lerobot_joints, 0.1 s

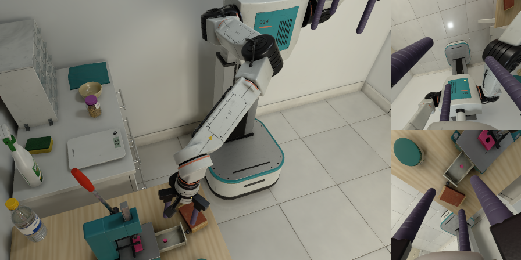R joints 104 -6 -65 69 -139 77 103, 671 -577 155, 1 -17 -98, 0 -98 17, 80. L joints 152 -1 59 59 24 -131 98, 509 -72 614, 0 0 -100, 0 -100 0, 116. Torso joints 718. Camera 1121 -681 1011, -65 22 -73, 32 95 0
{"right_j1.pos": 104.5, "right_j2.pos": -5.8, "right_j3.pos": -64.6, "right_j4.pos": 69.4, "right_j5.pos": -139.4, "right_j6.pos": 76.6, "right_j7.pos": 103.3, "right_grip.pos": 69, "left_j1.pos": 152.4, "left_j2.pos": -1.2, "left_j3.pos": 59.3, "left_j4.pos": 58.7, "left_j5.pos": 24.0, "left_j6.pos": -131.2, "left_j7.pos": 98.0, "left_grip.pos": 100, "t1.pos": 717.6}

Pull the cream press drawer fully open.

{"right_j1.pos": 105.3, "right_j2.pos": -6.4, "right_j3.pos": -65.1, "right_j4.pos": 69.8, "right_j5.pos": -140.6, "right_j6.pos": 78.1, "right_j7.pos": 103.0, "right_grip.pos": 69, "left_j1.pos": 152.4, "left_j2.pos": -1.2, "left_j3.pos": 59.3, "left_j4.pos": 58.7, "left_j5.pos": 24.0, "left_j6.pos": -131.2, "left_j7.pos": 98.0, "left_grip.pos": 100, "t1.pos": 717.5}
